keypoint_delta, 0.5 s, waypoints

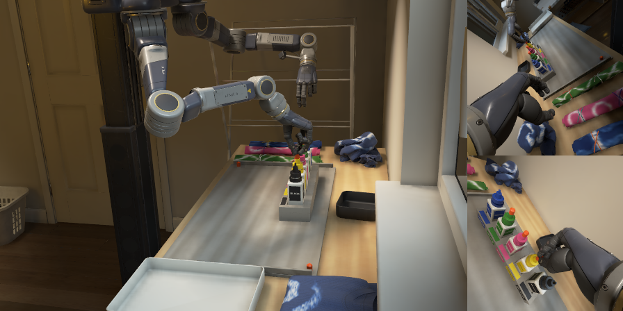R 165 484 1470, 1 100 1, 95 -1 30, 0, tips 15 38 124, 24 50 125, 6 53 125, -10 40 66, -22 39 59. L 243 447 1945, 1 100 0, 23 0 97, 37, tips 15 -21 124, 24 -73 125, 6 -73 125, -10 -40 66, -21 -39 59. Base. Camera 674, -2 32 95, 100 5 0

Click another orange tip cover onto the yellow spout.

R501509500497499497497499497t501504498i500500499m500500499r500500496l501501497 L502501498500499506498499497t500500500i500500500m500500500r500500500l500499500 B500500500
